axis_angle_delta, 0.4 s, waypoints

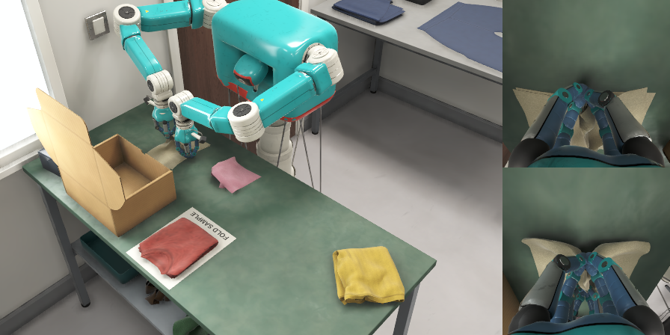R 396 -137 52, 0 0 -100, -79 61 0, 0, tips 0 -4 123, 4 0 124, 0 6 122, -10 0 124. L 388 -29 13, 0 3 -100, 65 76 3, 0, tips 0 0 123, 6 0 124, 0 -6 122, -6 0 122. Base. Camera 1237 1293 1257, -50 -58 -64, -74 67 -3

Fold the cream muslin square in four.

right position: 0.0 0.0 0.0; thumb: 0.0 3.1 -2.8; index: -4.1 0.0 -4.9; middle: 0.0 -3.7 -4.0; ring: 4.3 0.0 -4.4
left position: 0.0 0.1 0.4; rotation: -1.00 -0.08 0.01 0.5; thumb: 0.0 -3.1 -2.9; index: -4.3 0.0 -4.9; middle: 0.0 3.9 -4.1; ring: 3.9 0.0 -4.1
base: 0.0 0.0 0.0
